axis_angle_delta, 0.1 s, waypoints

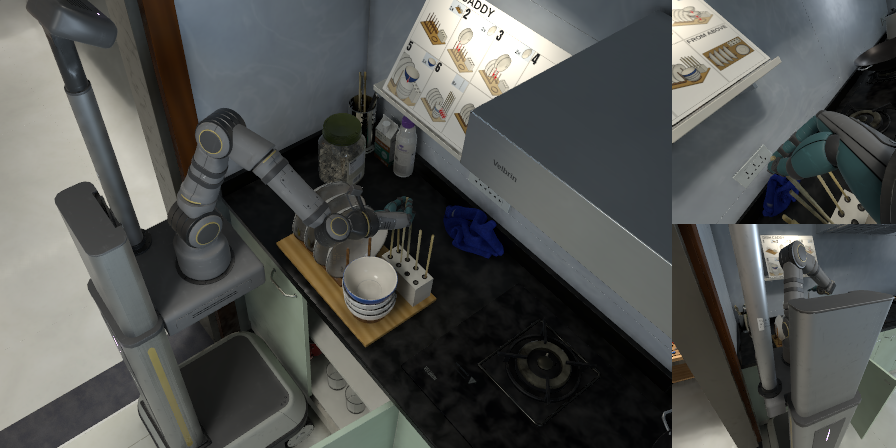R 466 -282 1151, 84 49 -24, 47 -87 -11, 0, tips 12 31 106, 14 45 106, 5 37 58. Base. Camera -284 -1025 2323, 38 51 -77, 81 -59 0

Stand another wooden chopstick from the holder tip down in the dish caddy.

thumb: 0.1 1.0 -0.3; index: 0.1 -0.5 -0.2; middle: 0.0 0.0 0.0
base: 0.0 0.0 0.0
